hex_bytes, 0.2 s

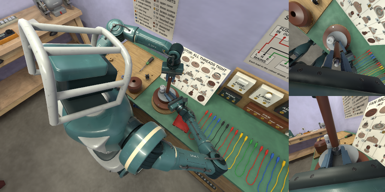R 137 796 497, -51 7 86, 86 0 51, 26. L 132 651 507, 0 100 0, 99 0 -16, 22. Base. Camera 928, -3 85 52, 100 3 0

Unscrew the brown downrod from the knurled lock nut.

800800800800800800DC17FC7FE7FF7F48092A5E31800800800
